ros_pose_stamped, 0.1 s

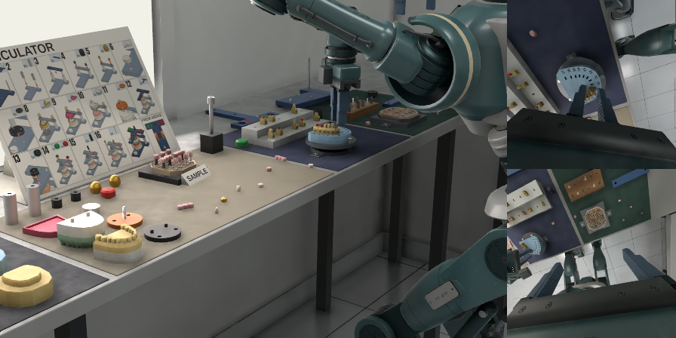R 325 -135 291, 0 0 -100, 0 -100 0, 110. L 313 149 82, 0 0 -100, -89 46 0, 21. Base. Camera -822 1534 553, 67 -67 -31, -70 -71 0
right_pose: {position: {x: 0.3252, y: -0.1355, z: 0.2909}, orientation: {x: -1.000, y: 0.001, z: 0.000, w: 0.000}}
right_gripper: {position: 0.1100}
left_pose: {position: {x: 0.3128, y: 0.1491, z: 0.0815}, orientation: {x: 0.520, y: -0.854, z: 0.000, w: 0.000}}
left_gripper: {position: 0.0211}
base: {forward: 0.0000, left: 0.0000, turn_left: 0.000}

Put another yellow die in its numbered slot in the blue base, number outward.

right_pose: {position: {x: 0.3254, y: -0.1355, z: 0.2908}, orientation: {x: -1.000, y: 0.001, z: 0.000, w: 0.000}}
left_pose: {position: {x: 0.3366, y: 0.1527, z: 0.0945}, orientation: {x: 0.561, y: -0.828, z: 0.000, w: 0.000}}
